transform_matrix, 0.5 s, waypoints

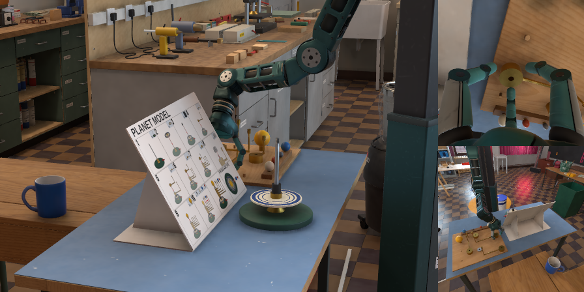R 414 192 33, 0 0 -100, 31 -95 0, 60, tips 0 -38 152, 33 19 152, -33 19 152. Base. Camera -968 1609 647, 67 -69 -27, -71 -70 0
matrix: 0.951 0.309 -0.002 0.414 0.309 -0.951 -0.004 0.192 -0.003 0.003 -1.000 0.033; gripper: 0.060; thumb: 0.000 -0.038 0.152; index: 0.033 0.019 0.152; middle: -0.033 0.019 0.152
base: 0.000 0.000 0.000

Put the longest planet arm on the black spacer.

matrix: 0.951 0.309 -0.002 0.415 0.309 -0.951 -0.004 0.192 -0.003 0.003 -1.000 0.034; gripper: 0.024; thumb: 0.000 -0.021 0.152; index: 0.020 0.011 0.152; middle: -0.019 0.011 0.152
